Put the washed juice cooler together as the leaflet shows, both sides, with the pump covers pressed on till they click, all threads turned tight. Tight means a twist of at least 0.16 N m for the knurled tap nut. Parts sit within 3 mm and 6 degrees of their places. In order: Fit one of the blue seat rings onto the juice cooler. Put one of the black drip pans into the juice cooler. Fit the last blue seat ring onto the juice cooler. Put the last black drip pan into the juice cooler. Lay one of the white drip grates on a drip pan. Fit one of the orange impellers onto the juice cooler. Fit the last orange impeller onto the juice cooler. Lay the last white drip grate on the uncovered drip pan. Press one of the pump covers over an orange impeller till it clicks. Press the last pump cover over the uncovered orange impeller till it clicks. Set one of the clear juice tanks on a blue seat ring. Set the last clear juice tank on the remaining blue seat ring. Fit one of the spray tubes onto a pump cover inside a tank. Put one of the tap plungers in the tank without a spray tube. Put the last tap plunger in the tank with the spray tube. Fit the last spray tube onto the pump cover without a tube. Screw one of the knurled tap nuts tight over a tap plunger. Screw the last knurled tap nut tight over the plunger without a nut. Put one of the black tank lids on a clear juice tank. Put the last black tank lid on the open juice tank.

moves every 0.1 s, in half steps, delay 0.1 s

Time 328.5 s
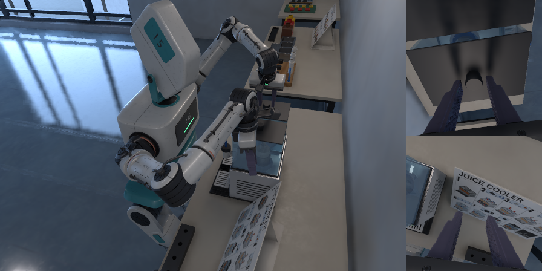C539 R528675419515599498485500401041e472629365 L554673512512594533405500532042e520609560

L522444569
L529462587
L531474595e481520555
L530482591e482520548
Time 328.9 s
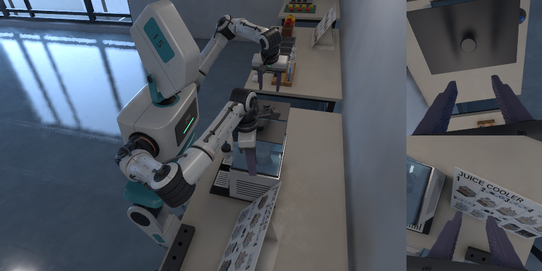C539 R528675419515599498485500401041e472629365 L559661526511594532405500532060e516610570

L525488570
L517492547
L509496525
hold
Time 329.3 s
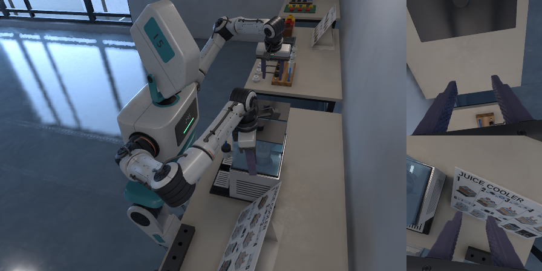C539 R528675419515599498485500401041e472629365 L564658542511594532405500532060e513615578

hold
hold
hold
hold
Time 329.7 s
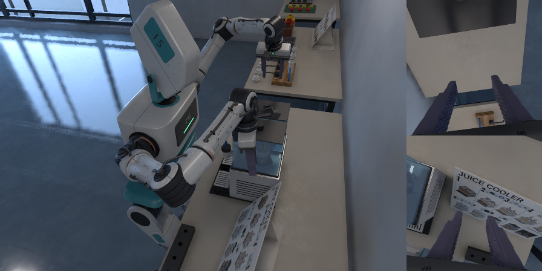C539 R528675419515599498485500401041e472629365 L564658543511594533405500532060e513615579

hold
hold
hold
hold
